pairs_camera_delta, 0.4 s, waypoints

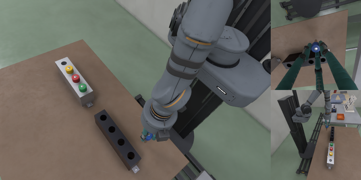R 49 171 649, -12 56 82, 92 36 -12, 33. Base. Camera 726, 12 -57 -82

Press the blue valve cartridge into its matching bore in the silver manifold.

position x=+2 y=-60 z=-70 rotation rx=+0.2 ry=+0.1 rz=+0.0 grip=-8 | base forward=+0 left=+0 turn_left=+0.0
